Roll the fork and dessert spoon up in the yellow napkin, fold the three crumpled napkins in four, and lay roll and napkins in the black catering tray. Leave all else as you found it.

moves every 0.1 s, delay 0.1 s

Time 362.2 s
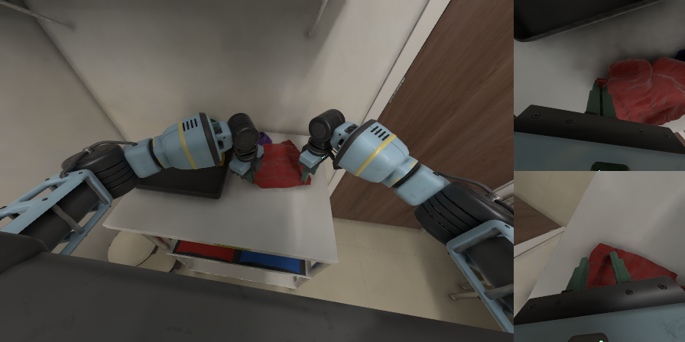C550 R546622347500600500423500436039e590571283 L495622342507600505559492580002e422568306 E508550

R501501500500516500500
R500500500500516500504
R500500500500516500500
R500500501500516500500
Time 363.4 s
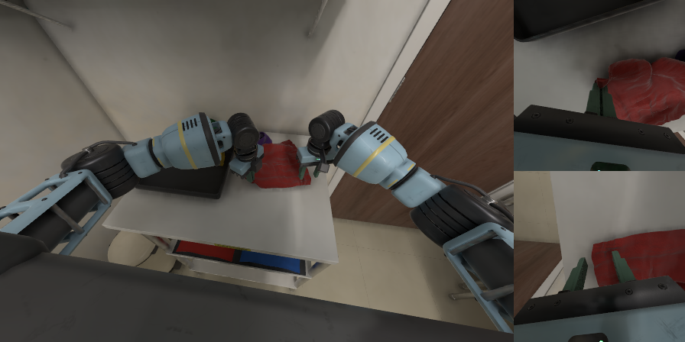C550 R546622347500600500401500484046e590572283 L495622342507600505559492580002e422568306 E508550

hold
R500501500500501500500
R499502499
R499504498500502500500
R499505498500502500500
R499506497500502500500
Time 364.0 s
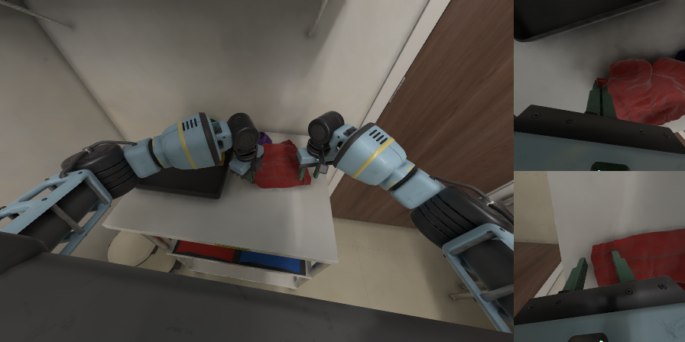C550 R546624347500600500401500486046e590573283 L495622342507600505559492580002e422568306 E508550

R498507496500503500500
R498507497
R499505498500502500500
R499504498
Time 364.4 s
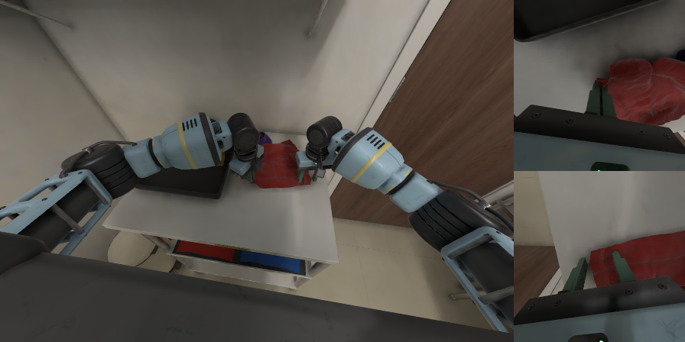C550 R545626346500600500401500489046e590575282 L495622342507600505559492580002e422568306 E508550

R499503499500501500500
hold
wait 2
R500501499
R500502499
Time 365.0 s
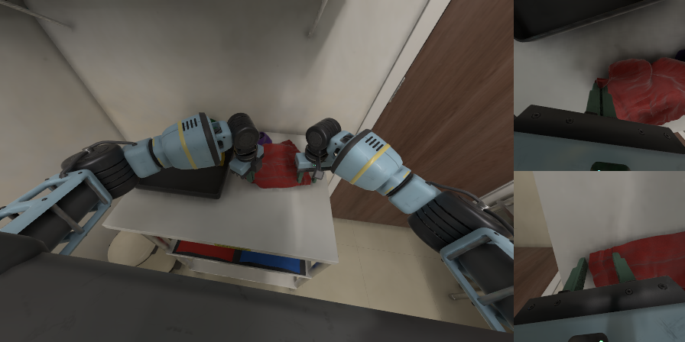C550 R545627345500600500400500491046e590575282 L495622342507600505559492580002e422568306 E508550

R501503500
R500504501
R500504500
R500504500
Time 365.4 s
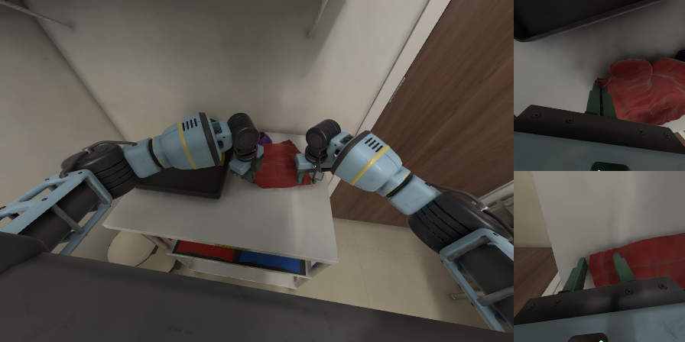C550 R545628345500600500400500491046e590576281 L495622342507600505559492580002e422568306 E508550

hold
hold
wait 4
R500503500500500500492
hold
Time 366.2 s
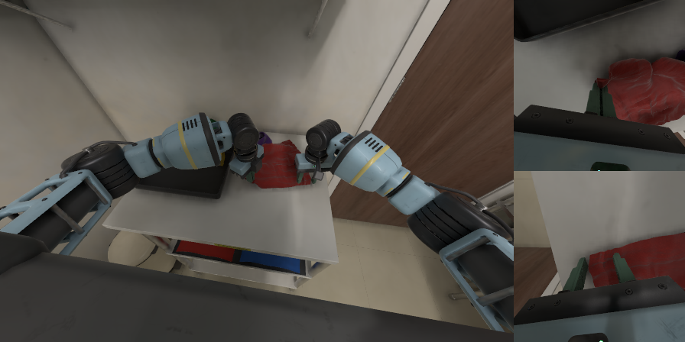C550 R545628345499600500400499491046e590576282 L495622342507600505559492580002e422568307 E508550

R499503499500501499490
R499503499
R499504500500500499493
R499504500
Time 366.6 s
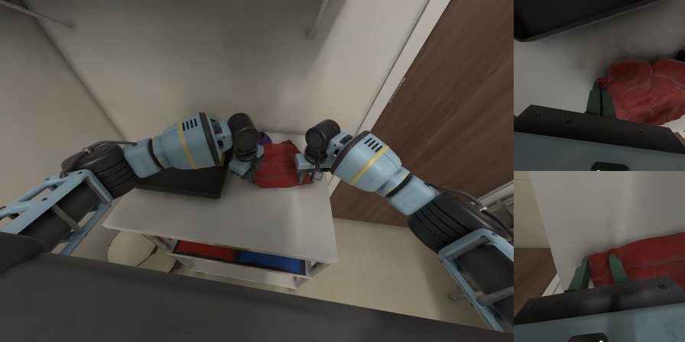C550 R544628345499600500400499492027e589576281 L495622342507600505559492580002e422568307 E508550

R499503500500500500495
hold
R499503499500500499494
hold
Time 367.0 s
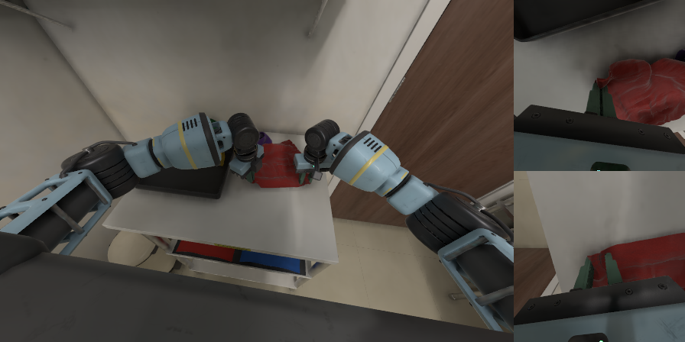C550 R543628345499600500400499491016e589576282 L495622342507600505559492580002e422568307 E508550

R499504500499500500495
hold
R499503500500500499496
hold
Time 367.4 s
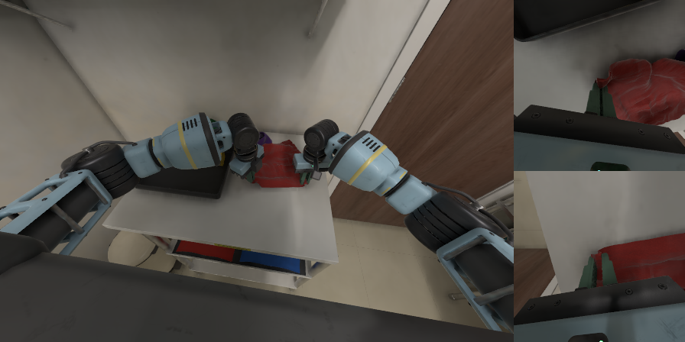C550 R543628345499600500400499491005e588576282 L495622342507600505559492580002e422568307 E508550

R498503499
R497504499
hold
hold
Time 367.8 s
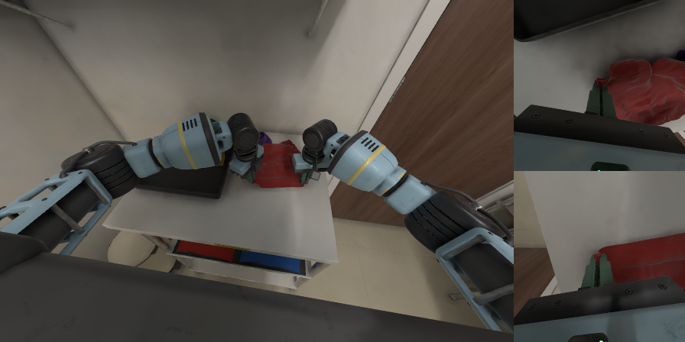C550 R542628345500600500400500491004e588576282 L495622342507600505559492580002e422568307 E508550

R499503499
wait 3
R500501499 L500499500500501500500
R500499499 L499498500500502500500
R500496498500501501495 L499496499500503501500
R501492497500502501500 L499495499500504501500
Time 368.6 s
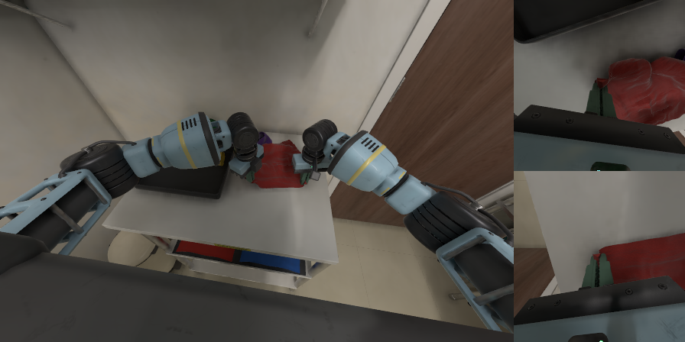C550 R542628345500600500400500491003e588576282 L494621342507600505561492579002e421568306 E508550

R502490496500502500500 L499495498499504501500
R502490495500502500500 L498495498499504502500
R502490494500503500500 L498495499499505502500
R502490493500503500500 L498495498499505502500
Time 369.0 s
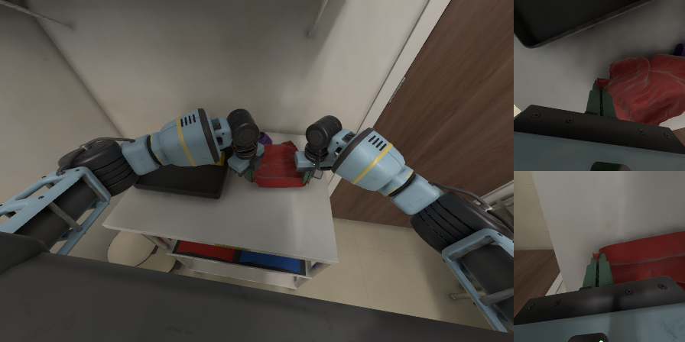C550 R543624343499600500400499495002e591576281 L494619341505600504566494575002e421566307 E508550

R502490493500503500500 L498496498498504502500
R502491492 L498496498498504503500
R502493492499502500500 L497497498499503503500
R502494493499503500500 L497498498499503502500
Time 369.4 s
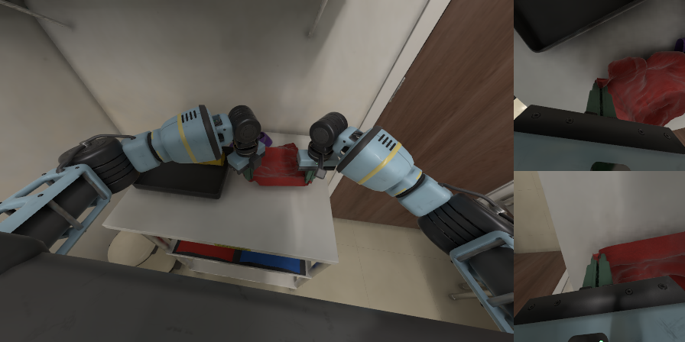C550 R544619339499600500400499498002e594575280 L493617340502600501571498571002e422565308 E508550

R502495495 L497499499499503501500
R502497497 L498499500
R502499498500501499500
L499500500500500501500
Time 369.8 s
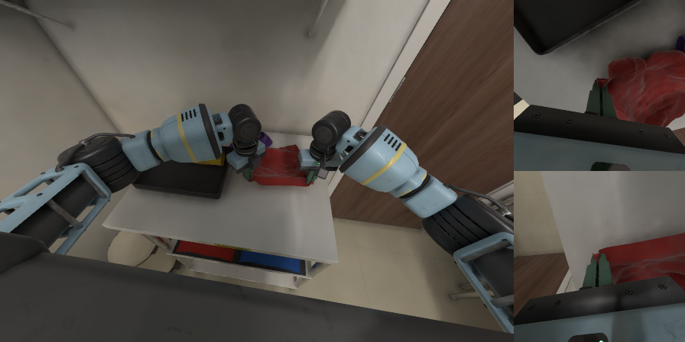C550 R544618337499600500400499501002e595575279 L493616340501600500573499568002e422564308 E508550

hold
hold
R501496499 L498497500500500501500
R501491497501501499500 L498492498
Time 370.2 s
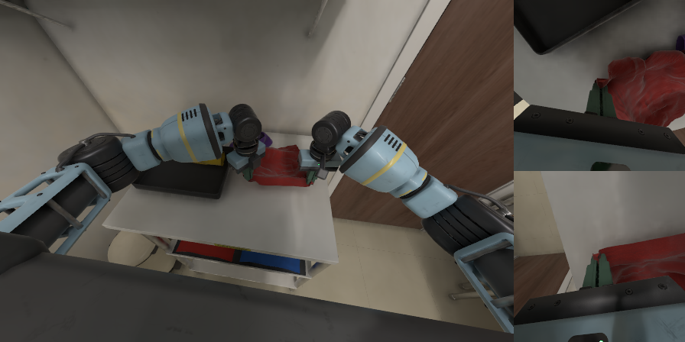C550 R544617337499600500400499501002e595575279 L493616340500600500573500568002e423564308 E508550

R501485494501502499500 L498487497501501501500
R500481492501503499500e509487500 L498483495501502500500
R499476490502503499500e513477502 L499478494501502500500
R499473488502503500500e515473502 L499476493502502501500
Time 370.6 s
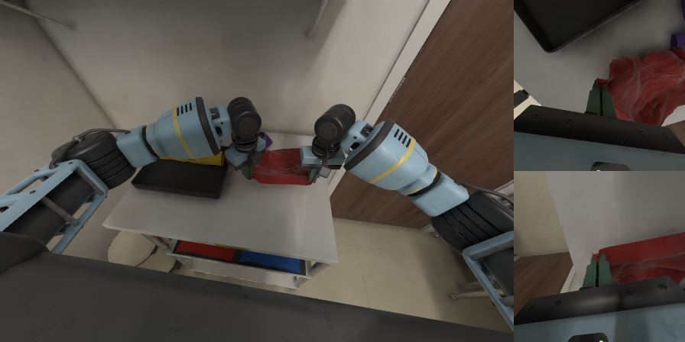C550 R544610334500600502400500504002e597573279 L493610338501600501575499567002e422562308 E508550

R499473486501503500500e513476501 L498475491502502501500
R499472486501503499500e511474501 L499474490502502500500
R498472486501503499500e511470501 L498474490501502500500
R498472486501503500500e510471500 L498475490501502500500
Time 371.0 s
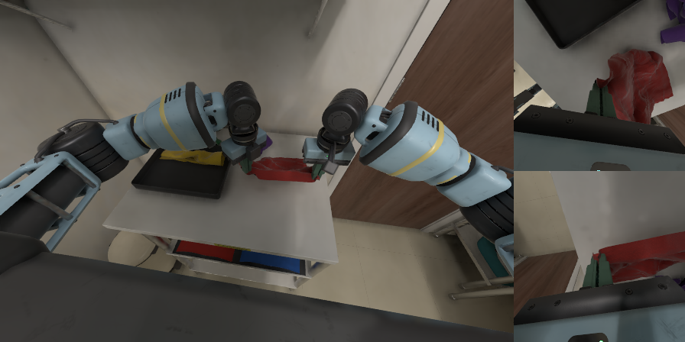C550 R543598328501600505400500508002e603562280 L492599334500600504577497564002e420557309 E508550

R499473485502503500500e509472499 L498475489502501500500e495481501
R498473485e508475498 L498475488502501500500e494474501
R498474484502501499500e506477498 L498475487502501500500e495478501
R498474484502501499500e506474498 L498475487502501500500e495477500
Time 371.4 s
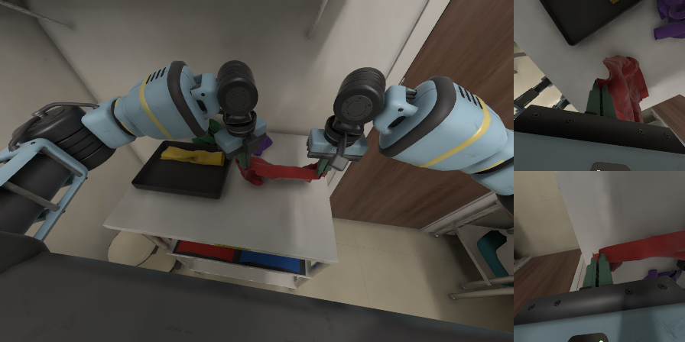C550 R542587322501600508401500511002e607550280 L491588329501600507578495563002e418549309 E508550

R497474484502501500500e505476497 L497474486502501500500e495474499
R497473484502502500500e504475496 L497474485502501500500e496476499
R498473483e504473495 L498475485502501500500e496473498
R498475483501501500500e503477496 L497475484502501500500e496473496
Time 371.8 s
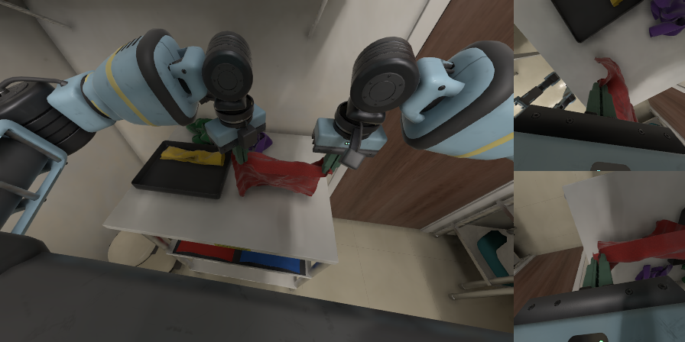C550 R541577316502599511401500512002e610539278 L491578324501599510579493561002e415539309 E508550

R497474483502501500500e502478495 L497474483502501500500e495477496
R497475483502501499500e502474493 L497475482502501500500e497477496
R498475482502501499500e502475493 L497475482e497473494
R498476482502501500500e501481494 L497475481501501500500e497476494
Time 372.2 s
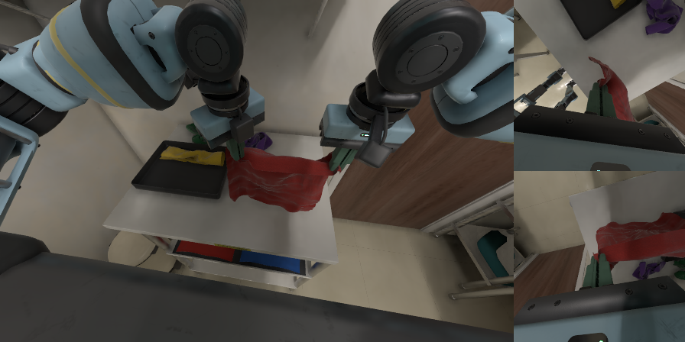C550 R540564307503599514401501514002e611528276 L489565315502599514579490560002e413528307 E508550

R498478483501501500500e500485496 L497477482502501500500
R498481486501501500500e500482494 L497480485502501500500e499491498
R498487490501501500500e500482493 L498486489e499488496
R499491493e500485494 L499491492e500486495
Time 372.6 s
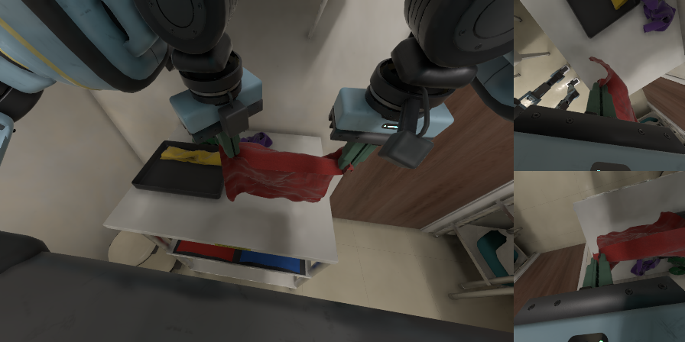C550 R539555300503599517401500515002e611521273 L488556308502599517580488559002e412521305 E508550

R500495495 L499495496e500492497
L500497499501501500500e499495498
Le501500500
R500500501
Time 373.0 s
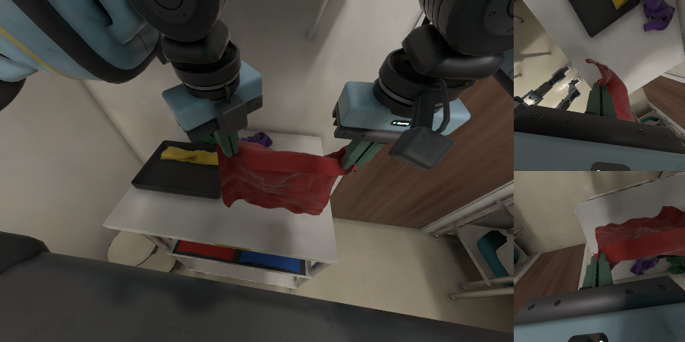C550 R539553299503599517401500515002e611516272 L488554306502598517581488558002e412516304 E508550

hold
hold
hold
hold
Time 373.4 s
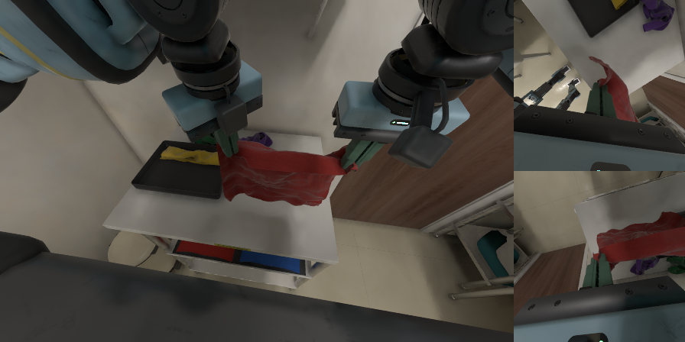C550 R539553299503599517401500515002e611516272 L488554306502598517581488558002e412516304 E508550

hold
hold
hold
hold
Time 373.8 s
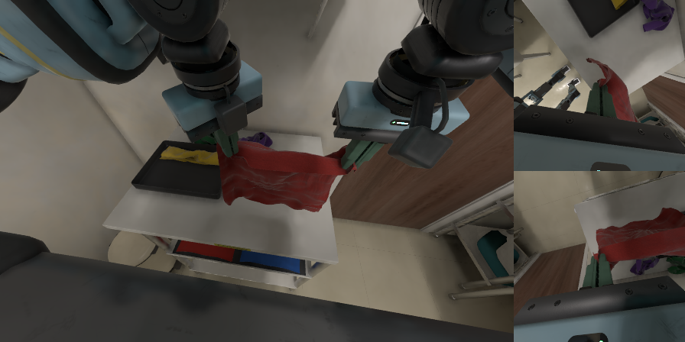C550 R539553299503599517401500515002e611516272 L488554306502598517581488558002e412517304 E508550

hold
hold
hold
hold
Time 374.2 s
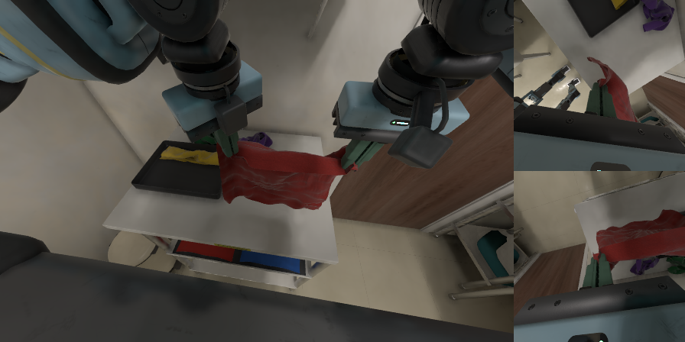C550 R539553299503599517401500515002e611516272 L488554306502598517581488558002e412517304 E508550

hold
hold
hold
hold
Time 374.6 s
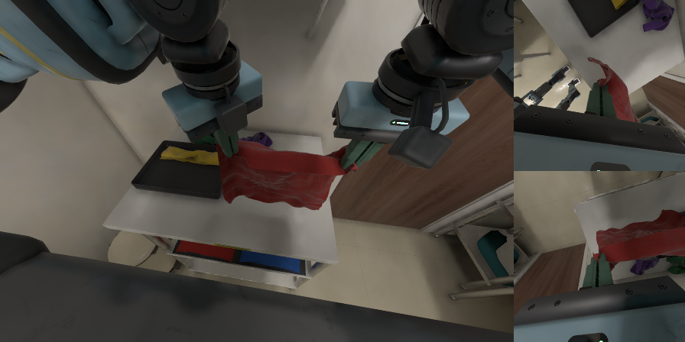C550 R539553299503599517401500515002e611516272 L488554306502598517581488558002e412517304 E508550

hold
hold
hold
hold
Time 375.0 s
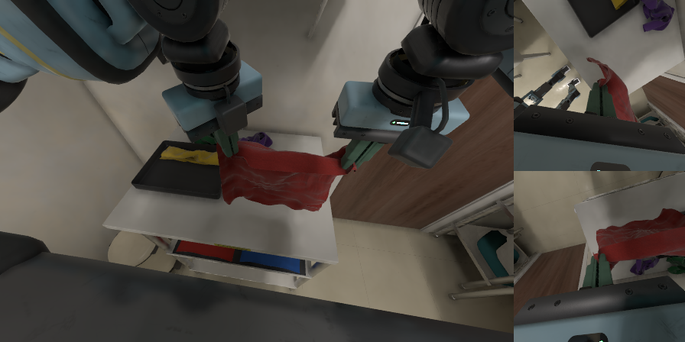C550 R539553299503599517401500515002e611516272 L488554306502598517581488558002e412517304 E508550

hold
hold
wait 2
R500504500 L500504500
R500509500 L500508500
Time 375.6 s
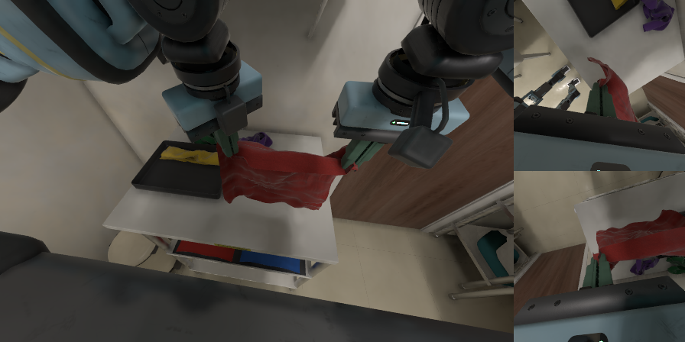C550 R539553299503599517401500515002e611516272 L488554306502598517581488558002e412517304 E508550

R500514500 L500514500499500500500
R499517500499500500500 L500518500
R499521500 L500521501499500500500
R500523500499500500500 L500522501499500500500
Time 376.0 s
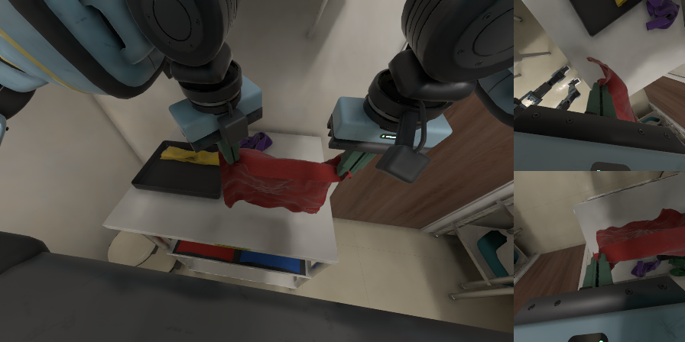C550 R538559299503599516401500515002e612519273 L488560306502599516581489558002e412520305 E508550

R500522500 L500523501498500501500
R500521501499500500500 L501522501
R500520502498501500500 L501520502499500500500e499509502
R501519504e501509501 L501518503499500500500e498508502
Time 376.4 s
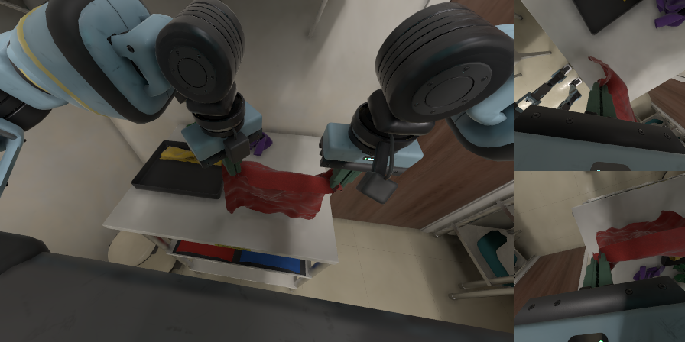C550 R538568299503599515401500515002e612525274 L488569307501599514580491559002e412525306 E508550

R501517508498500500500e501507501 L501517508498500500500e499510502
R502515513 L502516513498500500500e501510502
R503517517498500501500 L502517518e501509502
R504515520 L503514520499500500500e503508502
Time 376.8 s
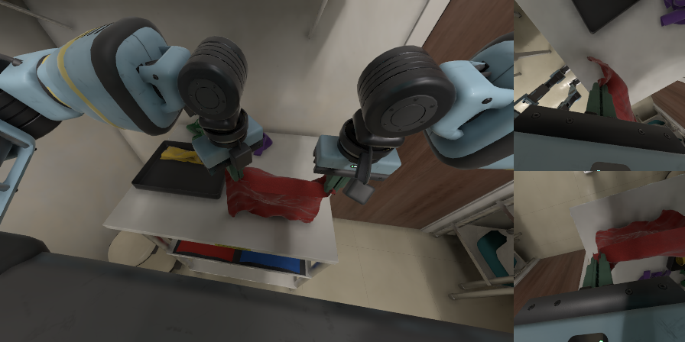C550 R539576302503599512401501515002e612529275 L489576309502599512580492559002e411530307 E508550

R504514520498500500500 L503514520498500500500
R503515520 L502516519498500501500
R503515519499500500500 L502515519499500501500
R503514518499500500500 L503514518499500500500
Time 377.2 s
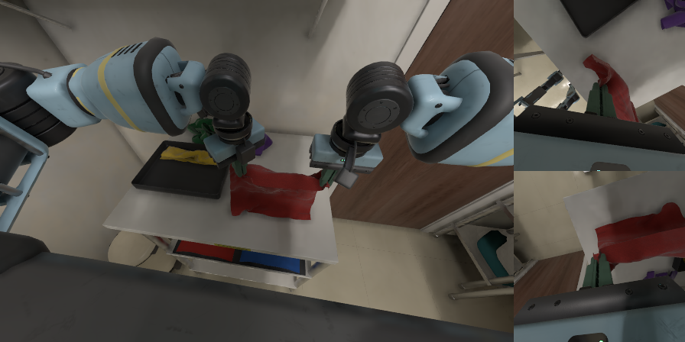C550 R540583311502600509401501515002e611533277 L490584319501600508580494559002e413534308 E508550

R503514517498500500500 L503514517499500500500
R503514517 L502514517499500500500
R503515517499500500500 L502514518499500500500
R503514517499501500500 L502514517498500500500
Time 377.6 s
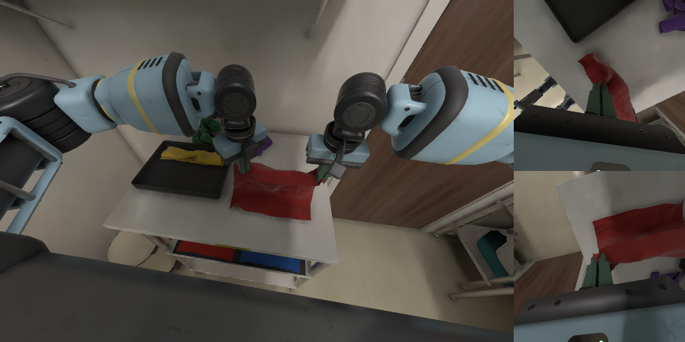C550 R541589319502600506401501515002e609537278 L491590326501600506580496560002e415538309 E508550

R503514517499501500500 L503515517
R503515517499500500500 L503515517499500501500
R503515517499500500500 L502515517499500501500
R503515516499500501500e494505504 L502515516499501500500
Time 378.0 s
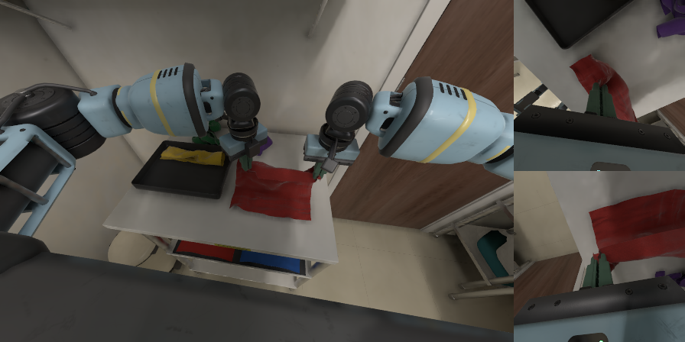C550 R542596326501600504401501515002e606541281 L493597334500600504580498560002e419542310 E508550

R503516516499500501500 L502516515499501500500
R503516515498500500500 L502516515499500500500
R503515514 L502514514499500500500e508504501
R502513512 L501513512499500501500
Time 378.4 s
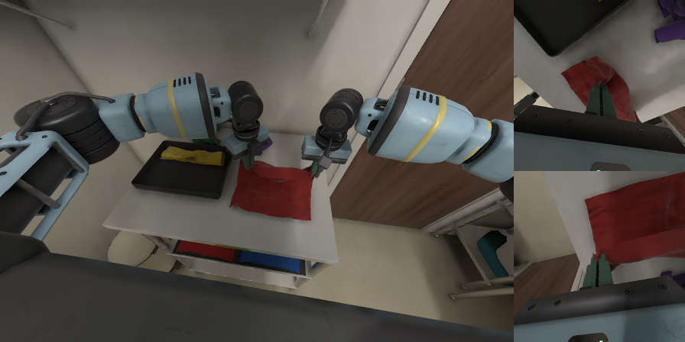C550 R543603333500600502401500515002e603544283 L494603341500600502580499559002e422545311 E508550

R502509508500500500500 L501509509499500501500
R502507505 L501507506
R501503503
hold
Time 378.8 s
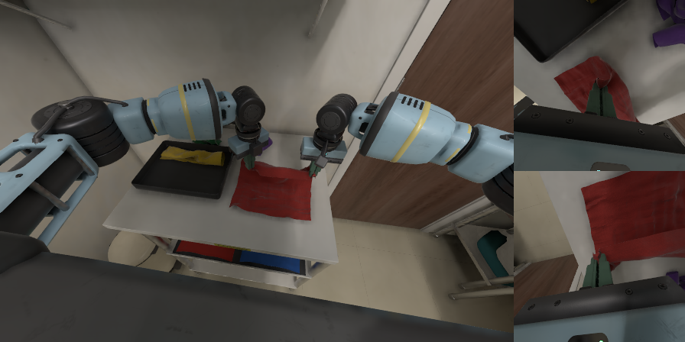C550 R544607337500600501401500515002e601547284 L494608345500600500581500559002e426547311 E508550

hold
hold
hold
hold
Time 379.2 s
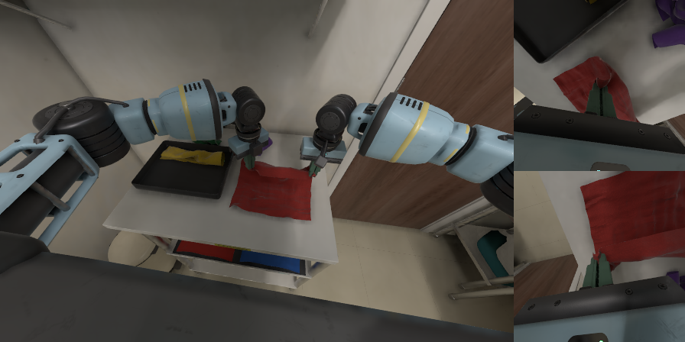C550 R544608338500600501401500515002e601547284 L494608345500600500581500559002e426547311 E508550

hold
R498501499499501500500 L497501499
R495501497 L495501497
R492502494 L492502495
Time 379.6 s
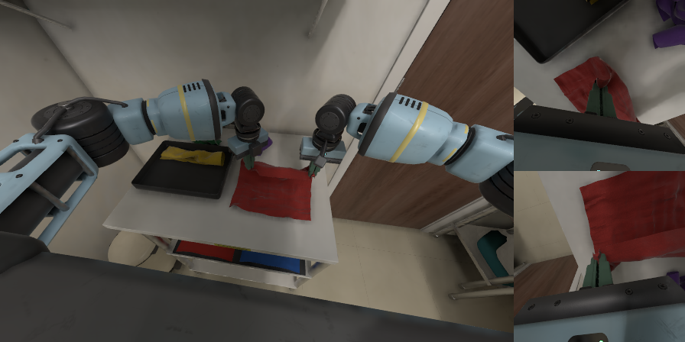C550 R543608337500600500401500516002e600547284 L494608345500600500581500559002e425547311 E508550

R490502492 L490502494
R489503491 L488503492
R489504490 L488504491
R491505489499500500500 L490505490
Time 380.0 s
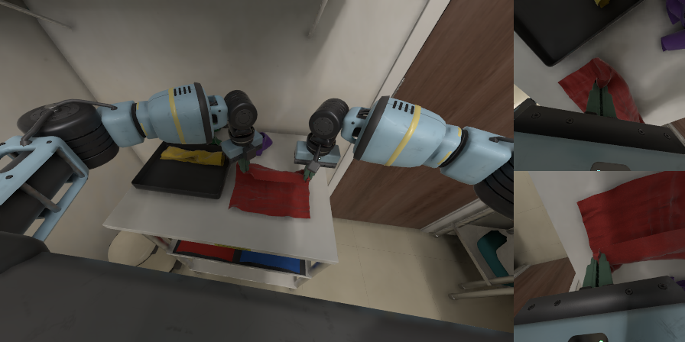C550 R539609334500600500401500516002e599547284 L489609342500600500580500559002e420548310 E508550

R493505488 L492506489
R495506487 L495506489
R497507487 L497507489
R498508486e504500498 L498507489
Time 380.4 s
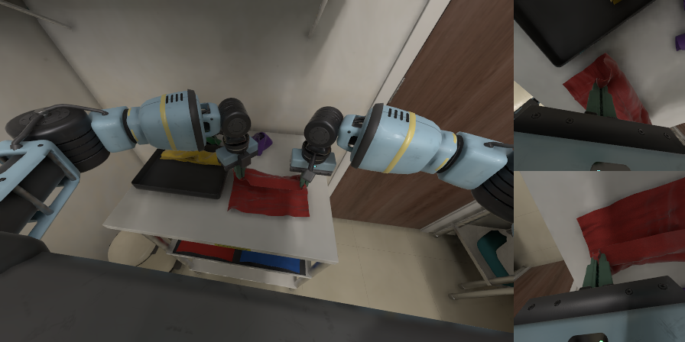C550 R536611329500600500401500515002e599549284 L486612337500600500580500559002e416549309 E508550

R499508486 L498508489
R498508486 L498509489
R498510486 L498510489
R498510487 L498511489e496502499
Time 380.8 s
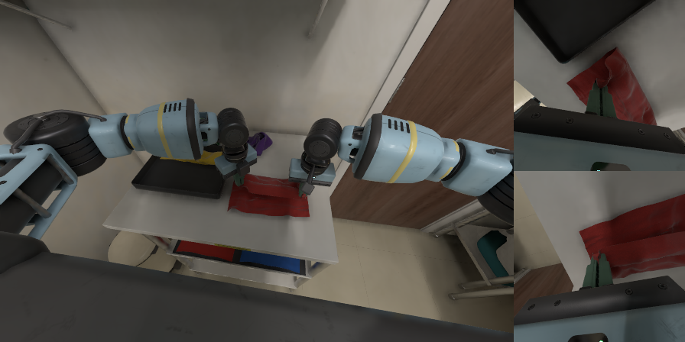C550 R535615322500600500401500515002e601550283 L486616332500600500580500559002e413551308 E508550

R499510488 L498511489
R499511488 L498510490
R498511489 L498511490
R498510491 L498511491
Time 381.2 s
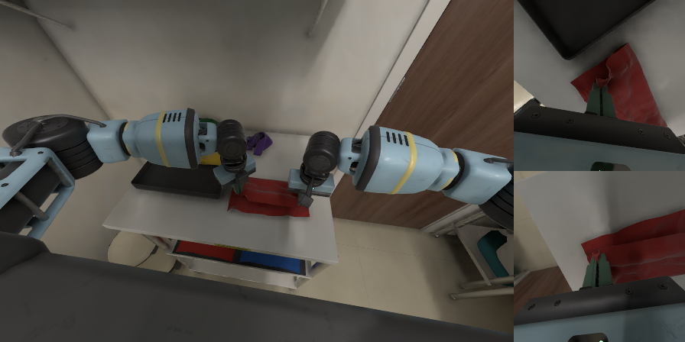C550 R534619317500600500401500515002e603552282 L485620327500600500580500559002e412552307 E508550

R499509492 L499510492
R500508494 L499507494
R500506496 L499505496
hold
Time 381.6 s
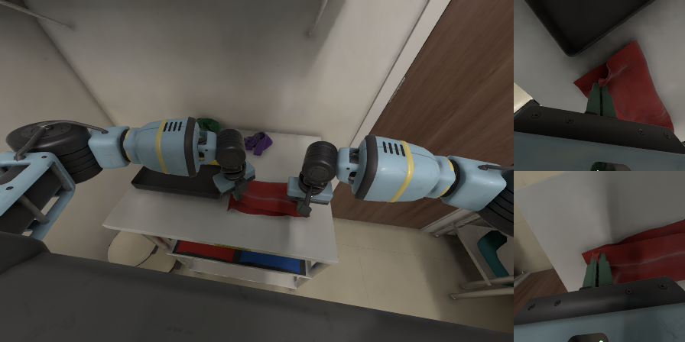C550 R534623314500600500401500515002e603555281 L484624324500600500580500559002e411555307 E508550

hold
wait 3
L500500499
R500501500 L499500498
R500501501500499500500 L498500497500499500500
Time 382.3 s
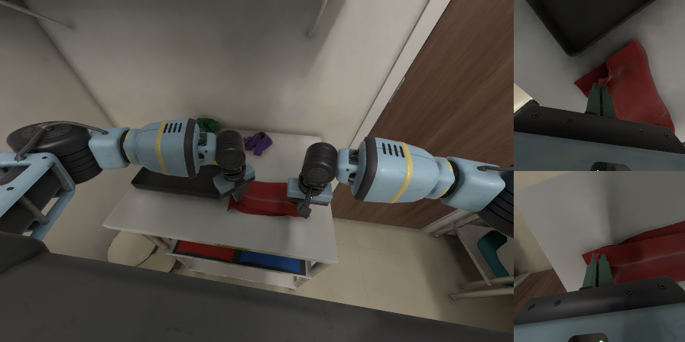C550 R534623314500600500401500515002e603555281 L484624324500600500580500559002e411555307 E508550

R499501501500498500500 L498501495
R499501501500498500500 L499501495500498500500
R500502501500498500500 L498500495
R501502501 L499501495499499500500
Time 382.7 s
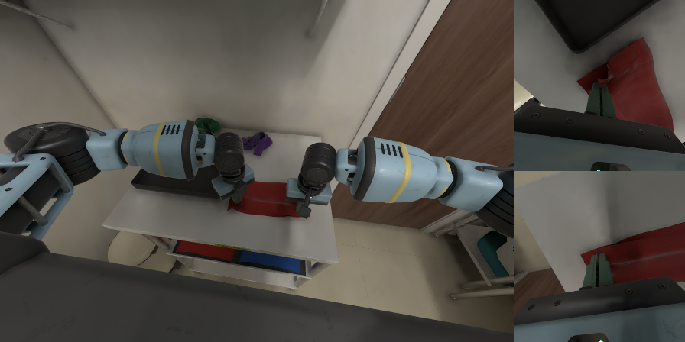C550 R534624314500600500401500513002e603555281 L484624322500600500579500561002e410555306 E508550

R500503501500499500500 L499502496499499500500
R500503501 L499504497500499500500
R500503501500499500500 L499505498500499500500
L500504498
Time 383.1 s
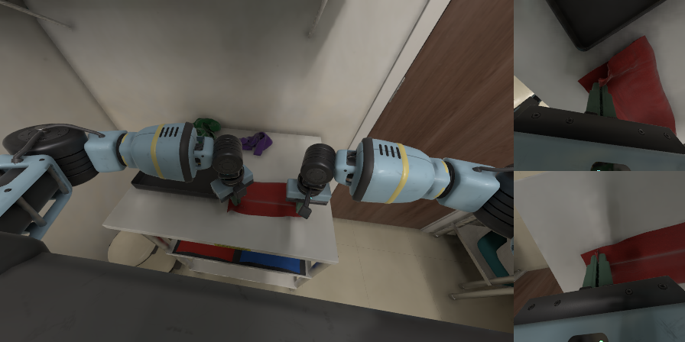C550 R534625315500600500401500511002e603556281 L483625320500600500578500562002e409556306 E508550

R500502500 L500503499
hold
hold
hold
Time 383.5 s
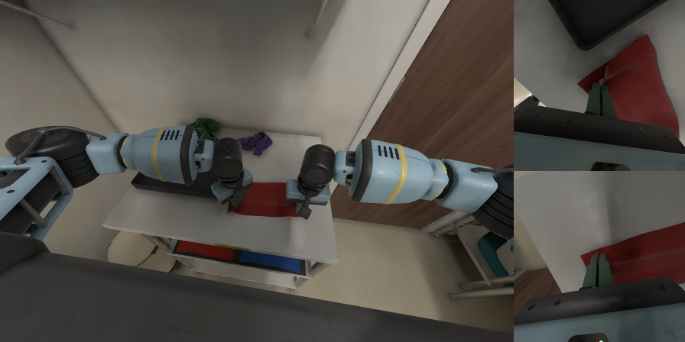C550 R534626315500600500401500510002e603556281 L483627320500600499578500563002e409557306 E508550

R503500500500500500510 L499500499500499500510
R505500500500500500516 L497500498500499500515
R505500499 L496500497
R504500499500500500509 L497500497500500500509
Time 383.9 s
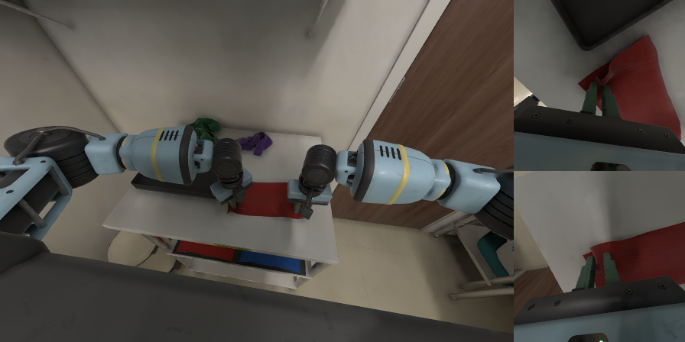C550 R535626315500600500401500510018e603556281 L483627319501600499577500564017e408557306 E508550

R504500500 L497500498
R504500500500500500509 L496500498500500500508
R504500500 L496500497
R504500499e502496499 L497500497
